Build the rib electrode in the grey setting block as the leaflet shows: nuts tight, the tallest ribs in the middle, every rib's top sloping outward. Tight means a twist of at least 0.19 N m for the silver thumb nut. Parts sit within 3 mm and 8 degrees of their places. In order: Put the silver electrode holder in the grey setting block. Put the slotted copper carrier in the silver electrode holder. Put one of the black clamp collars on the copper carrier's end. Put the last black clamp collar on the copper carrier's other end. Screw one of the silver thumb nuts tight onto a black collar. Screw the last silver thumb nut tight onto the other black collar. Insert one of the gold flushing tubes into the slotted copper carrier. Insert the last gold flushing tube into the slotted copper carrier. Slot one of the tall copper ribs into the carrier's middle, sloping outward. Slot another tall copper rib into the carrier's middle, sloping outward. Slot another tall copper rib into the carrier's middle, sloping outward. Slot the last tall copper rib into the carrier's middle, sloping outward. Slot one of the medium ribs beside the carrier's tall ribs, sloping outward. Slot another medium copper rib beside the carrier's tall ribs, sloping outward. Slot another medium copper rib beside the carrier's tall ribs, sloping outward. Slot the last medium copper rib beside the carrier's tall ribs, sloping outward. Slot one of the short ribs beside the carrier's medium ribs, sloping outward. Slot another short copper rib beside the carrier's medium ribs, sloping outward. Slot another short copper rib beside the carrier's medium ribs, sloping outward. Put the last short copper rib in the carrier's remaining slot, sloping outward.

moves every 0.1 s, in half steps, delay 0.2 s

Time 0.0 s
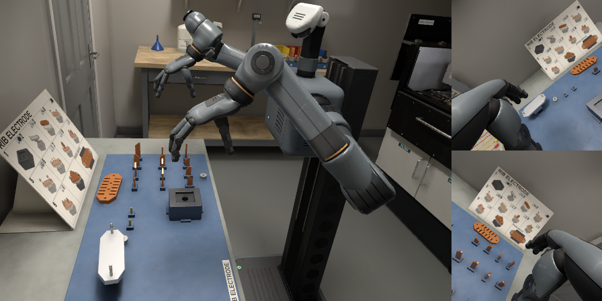C528 R467593525500600500401500483096t517487622i529606624m506607625r482607621e493570615 L497586410501600500599499515096t517513622i529394623m506393625r482393621e588597403

hold
R501482507
R500454518500502500500
R498440538500506500500
R498446564500510500500e534470543
R497458582500514500500e550470563
R496470593500514500500e558480567
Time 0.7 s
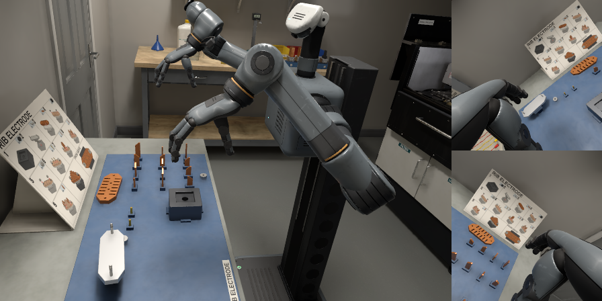C528 R467582532500600500401500488096t517487622i529606623m506607625r482607621e497566620 L497586410501600500599499515096t517513622i529394623m506393625r482393621e588597403

R496478597500514500500
R494482596500516500500
R494482596501516498500
R496482597501514498500
R496482597500514500500
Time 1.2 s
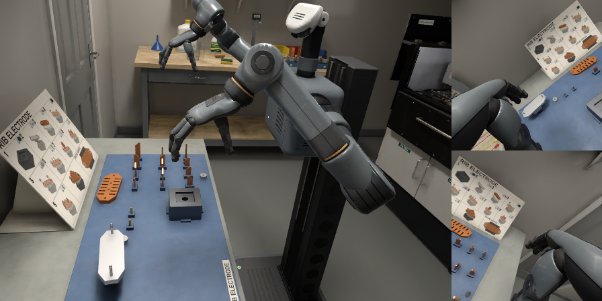C528 R465575561500600499400500503096t517487622i529606623m506607625r482607621e514563638 L497586410501600500599499515096t517513622i529394623m506393625r482393621e588597403

R496482597502516501500
R497494582502514501500
R497516557500510500500
R498522533
hold
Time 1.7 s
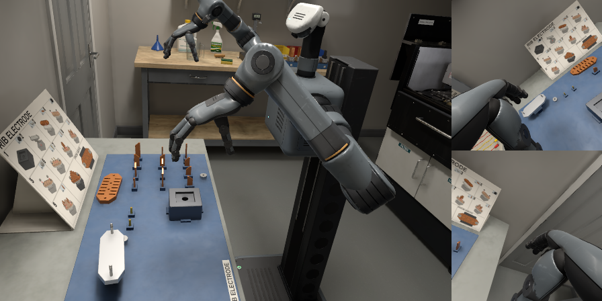C528 R464574581499600499401499514096t517487622i529606623m506607625r482607621e534561647 L497586411501600500599499515096t517513622i529394623m506393625r482393621e588597403

R499502502
hold
hold
B497500506
B488500521
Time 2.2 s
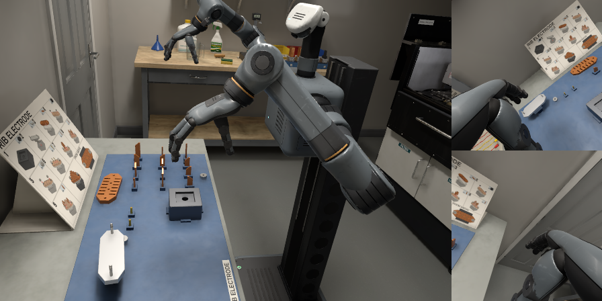C528 R464576583500600499401500514096t517487622i529606623m506607625r482607621e537560648 L497586410501600500599499515096t517513622i529394623m506393625r482393621e588597403

R503498499 L504498500 B478499540
R509496496 L513496498 B471499554
R512494495502500501500 B470498555
L505500498 B474499546
B484499528
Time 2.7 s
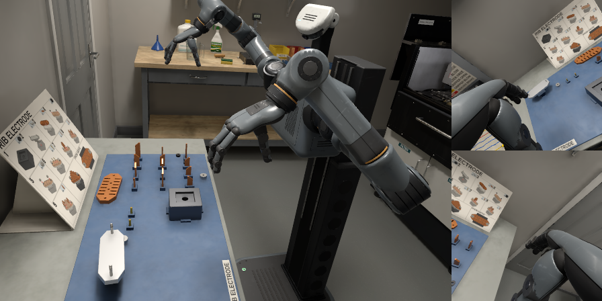C528 R470575566500600499400500500096t517487622i529606623m506607625r482607621e531560642 L528586401500600500596500529096t517513622i529394623m506393625r482393621e617597407

R488506505
R488506505 L485502503
hold
hold
hold
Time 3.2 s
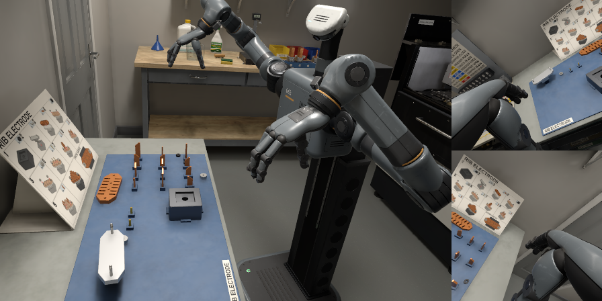C528 R471576562500600500400500495096t517487622i529606623m506607625r482607621e530560640 L536586400501600500594499534096t517513622i529394623m506393625r482393621e627597409

hold
hold
hold
R497504501 L498504499
R502514501e500514500 L502514501e500514500
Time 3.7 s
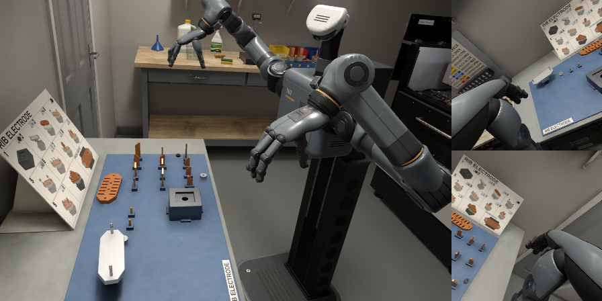C528 R471576562500600500400500495096t517487622i529606623m506607625r482607621e530560640 L537586399501600500594499534096t517513622i529394623m506393625r482393621e627597409

R503530499e500530500 L502530501e500530500
R500542500e502540501 L500542500e500542500
R498546499e504542502 L498546499e502546501
R500542500e500542500 L500542500e500542500
R502528501e496540498 L500528500e498532499
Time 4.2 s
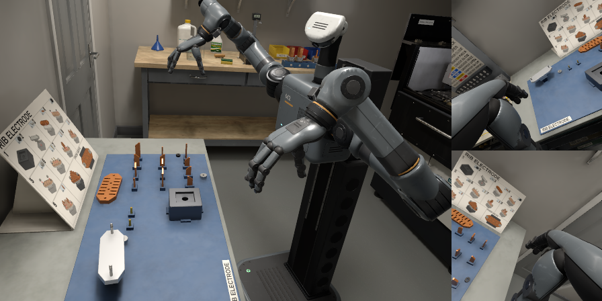C528 R472585562500600500400500495096t517487622i529606623m506607625r482607621e531568640 L537595399501600500594499534096t517513622i529394623m506393625r482393621e628605409

R501512503 L500512500
hold
hold
hold
hold
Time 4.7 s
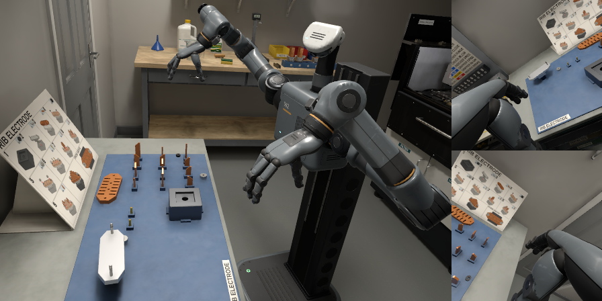C528 R472588562500600500400500495096t517487622i529606623m506607625r482607621e530573640 L537598399501600500594499534096t517513622i529394623m506393625r482393621e627609409

hold
L497500501
L494504499502502501500
L486508497506502501500e490506497
L478512495510502503500e484508496
L470516493512504504500e478510495
L461520493512504504500e472510494
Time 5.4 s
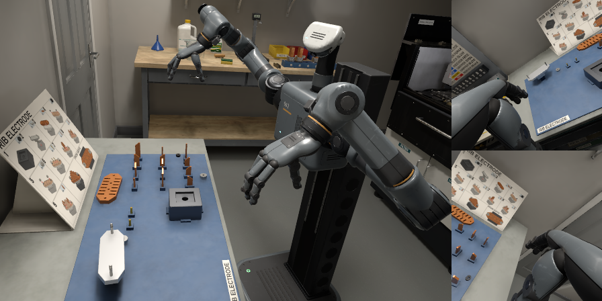C528 R472588562500600500400500495096t517487622i529606623m506607625r482607621e530573640 L535599399500600503594499533096t517513622i529394623m506393625r482393621e625610409

L454522494514504503500e465512493
L446526496516506504500e465508493
L437530499516508504500e461508493
L432534500516506504500e454512494
L425536505519506503500e446512494
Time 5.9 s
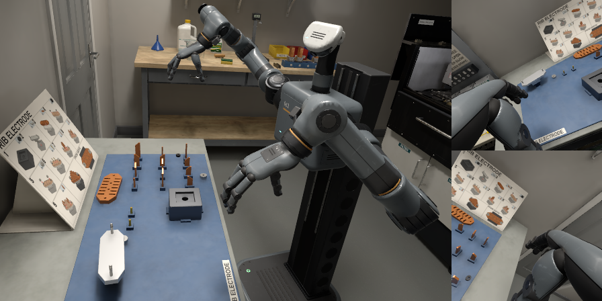C528 R472588562500600500400500495096t517487622i529606623m506607625r482607621e530573640 L522605398498599517596497528096t517513622i529394623m506393625r482393621e616612407

L418538509517508502500
L414538513515508501500
L412538517512506502500e436498498
L408538519511506501500e435490499
L410538520507506499500e434482501
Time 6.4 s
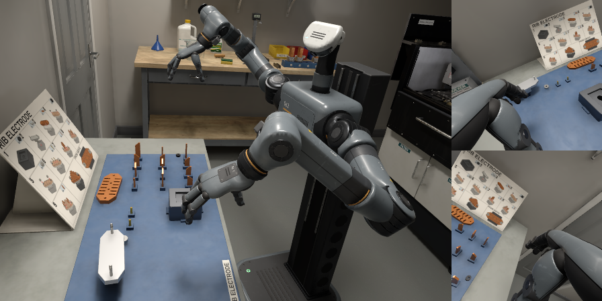C528 R472588562500600500400500495096t517487622i529606623m506607625r482607621e531572640 L501615401499595532598494520096t517513622i529394623m506393625r482393621e600613405

L412536521504504497500e436478505
L416534521501504498500e435474507
L420530519496502498500e441470509
L426524511494500499500e443462510
R501500498 L433518503489498499500e446458512
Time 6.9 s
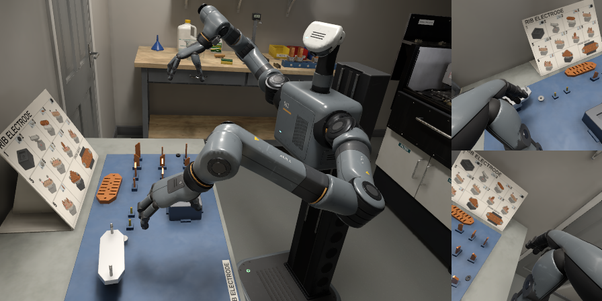C528 R472588562500600500400500495096t517487622i529606623m506607625r482607621e530573640 L477625407504593536598490515096t517513622i529394623m506393625r482393621e582607407

L441510496487498500500e454460514
Re500500500 L447502490484498501500e458458516
L452496484482496500500e463452519
L460488477481494501500e468454517
R501500503 L464480474480494503500e475458518
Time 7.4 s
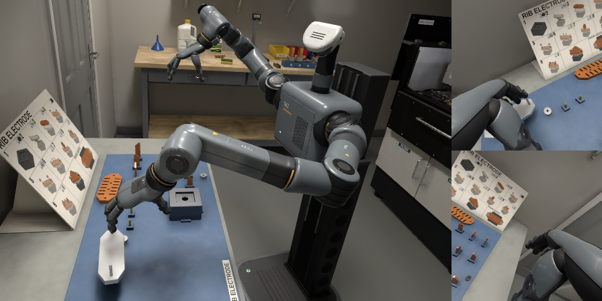C528 R472588562500600500400500495096t517487622i529606623m506607625r482607621e530572640 L461628406506596526598489517096t517513622i529394623m506393625r482393621e568595411

L468476470480494503500e476460519
L477472467482494504500e478462516
L483470468482494504500e486468513
L486470470485494503500e491474513
L490472477487496502500e489474512
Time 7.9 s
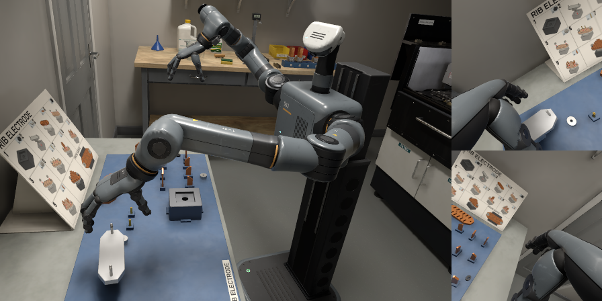C528 R472588562500600500400500495096t517487622i529606623m506607625r482607621e531573640 L452623397503599510597495524096t517513622i529394623m506393625r482393621e562585416

L491478482489498503500e494480508
L495484488494498503500e498488504
L499492493497498501500
hold
hold
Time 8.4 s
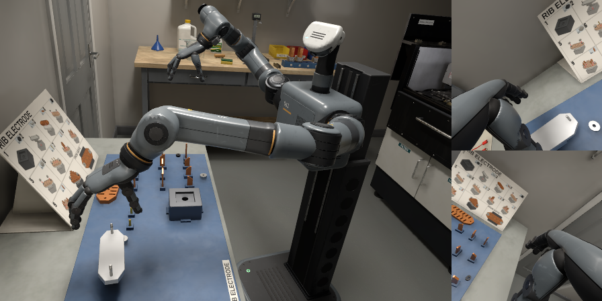C528 R472588562500600500400500495096t517487622i529606623m506607625r482607621e531572640 L450617392500600501596499527096t517513622i529394623m506393625r482393621e560580418

L500520500
L500542500
L500556500
L500560500
L500562500
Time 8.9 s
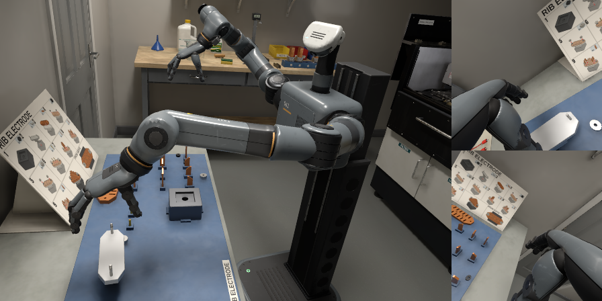C528 R472588562500600500400500495096t517487622i529606623m506607625r482607621e531572640 L450622392501600500596499527096t517513622i529394623m506393625r482393621e561583417

L500560500497500501500
L502560501e506518494
L502560501e502514496
L500552500
L499542502
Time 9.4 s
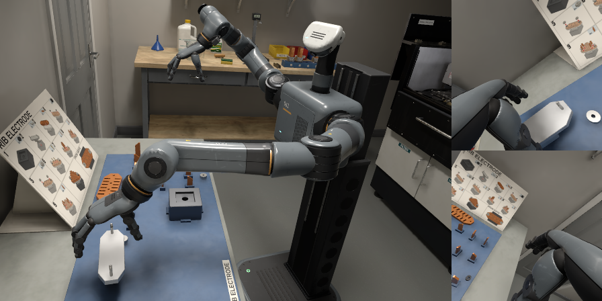C528 R472588562500600500400500495096t517487622i529606623m506607625r482607621e531573640 L450641392501600499596500527096t517513622i529394623m506393625r482393621e562588415

L502526501
L502508501
L500498500
L499498502500502500500
hold
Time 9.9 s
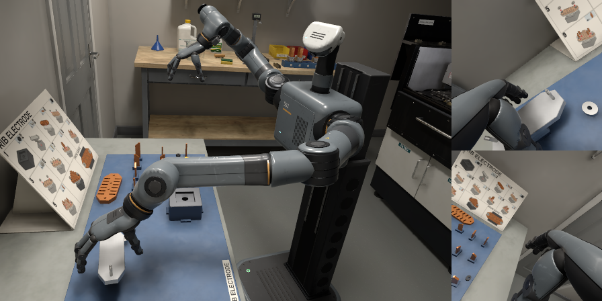C528 R472588562500600500400500495096t517487622i529606623m506607625r482607621e531572640 L450647392500600499596500527096t517513622i529394623m506393625r482393621e562591415

hold
Lt500498501i500502501m500503500r500503500
Lt500496501i500504501m500505500r500505500
Lm500505500r500505500
Lt500496501i499505501m500505500r500505500
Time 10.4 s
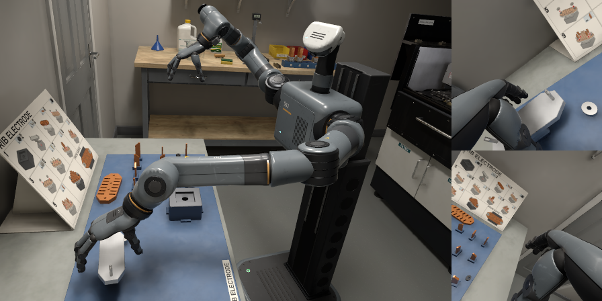C528 R472588562500600500400500495096t517487622i529606623m506607625r482607621e531573640 L450646392500600499596500526096t517511623i529396624m506396625r482396621e562591415

Lt500492501i499506500m500505500r500505500
Lm500505500r500505500
Li500504500m500505500r500505500
Lt500497500i500505500m500505500r500505500
Lt500497500m500505500r500505500
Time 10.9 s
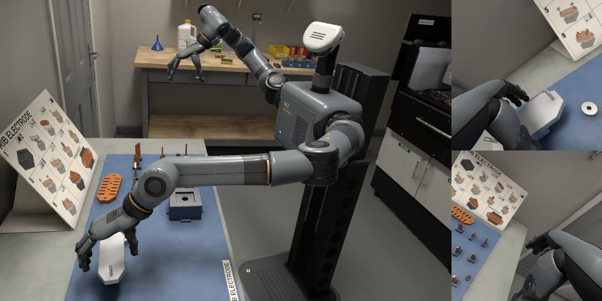C528 R472588562500600500400500495096t517487622i529606623m506607625r482607621e531573640 L450646392501600499596500526081t517502624i528404625m506403624r483404621e562591415

Lt500497500i500504500m500505500r500505500
Lt500497500i500504500m500505500r500505500
Lt500497500i500505500m500505500r500505500
Lt499497500m500505500r500505500
Lt499497500i500505500m500505500r500505500
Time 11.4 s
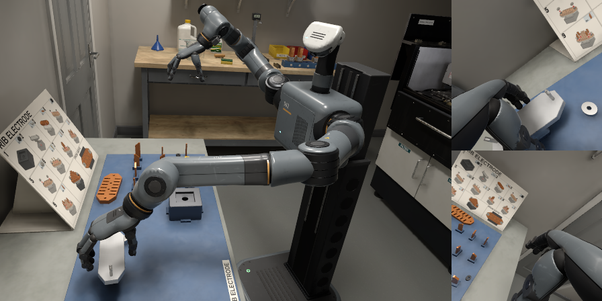C528 R472588562500600500400500495096t517487622i529606623m506607625r482607621e531573640 L450646392500600499596500526068t517497624i527412625m506412624r484412621e562591415

Lt500497500i500505500m500505500r500505500
Lt500497500i500505500m500505500r500505500
Lt500497500i500505500m500505500r500505500
Lt500497500i500505500m500505500r500505500
Lt500497500i500505500m500505500r500505500
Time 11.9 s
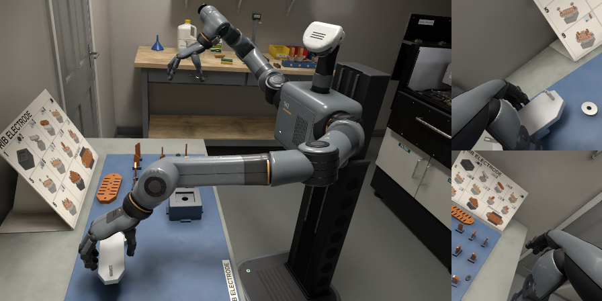C528 R472588562500600500400500495096t517487622i529606623m506607625r482607621e531573640 L450646392500600499596500526058t517493624i527418625m506419625r484419621e562591415

Lt500497500i500505500m500505500r500505500
Lt500496500i500500499m500499500r500501500
Lt500496500i500499500m500499500r500499500
R501498498 L504500497t500495500i500504500m500502500r500501500
Lt501485499i499511499m500506499r500503500
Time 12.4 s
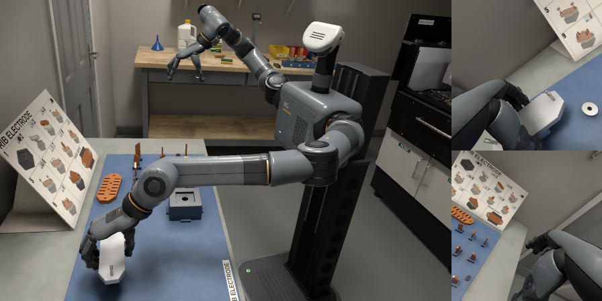C528 R472588562500600500400500495096t517487622i529606623m506607625r482607621e531573640 L450646392501600499596500526052t517490624i526421624m506421625r485422621e562591415

R500500500 L501500498t501475496i499517497m500510498r500505499
Lt501473495i499517497r500505499
L503496499t502472495i499518497m500510498
L503482499
L503466499
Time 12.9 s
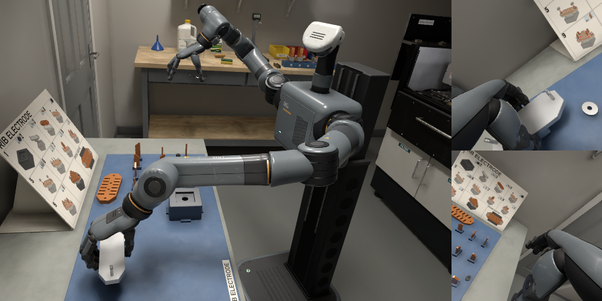C528 R471588562500600500400500495096t517487622i529606623m506607625r482607621e530573640 L450646392501600500597499526048t517487624i526423625m506423625r485423621e562591415

L502448501t502472494m500511497
L504438502
L504438502
L502450501500498500500
L499470502
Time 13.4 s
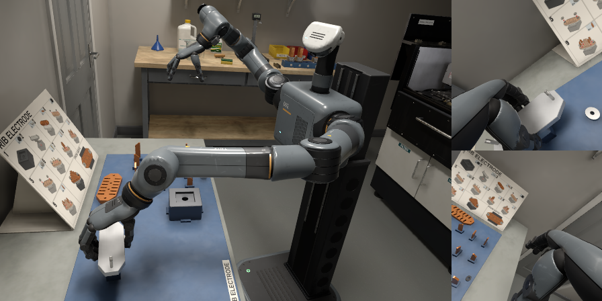C528 R471588562500600500400500495096t517487622i529606623m506607625r482607621e530573640 L450635392500600500596500526048t517488624i526424625m506423625r485423621e562587415

L498486504500500500500
hold
hold
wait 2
L503492504
L504492505
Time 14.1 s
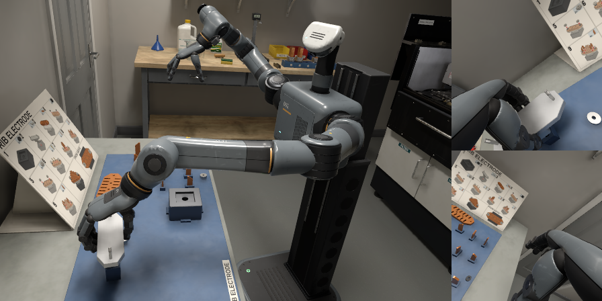C528 R471588562500600500400500495096t517487622i529606623m506607625r482607621e530573640 L450634392501600500596499527048t517488624i526424625m506423625r485424621e562586416

hold
hold
hold
L513470518
L523452542500502500500
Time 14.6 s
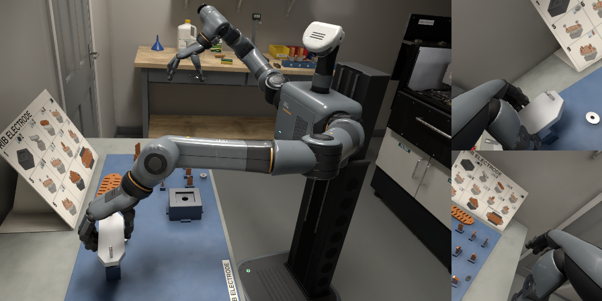C528 R471588562500600500400500495096t517487622i529606623m506607625r482607621e530573640 L450633392501600500596499527048t517488624i526424625m506423625r485423621e562586416

L537456567498504499500e545468483
L547476586498506499500e551472481
L550488594500506500500e552480482
L549492596500506500500e543486487
L549494596499506497500e536484492
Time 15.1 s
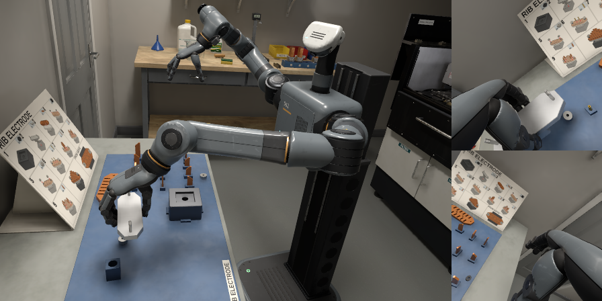C528 R472588562500600500400500495096t517487622i529606623m506607625r482607621e530573640 L460627410500600499597500524048t517488624i526424625m506423625r485424621e574580411

L549494596
L552492595501504498500
L552492595501506498500
L550492594501506498500
L548492593498506499500
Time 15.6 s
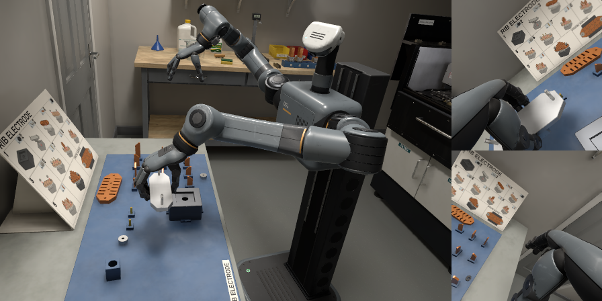C528 R471588562500600500400500495096t517487622i529606623m506607625r482607621e530573640 L473627435501600498598499519048t517488624i526424625m506423625r485424621e583577409

L548496593498506499500
L545502587499506497500e498488504
L530518559
L514532525
L504524505
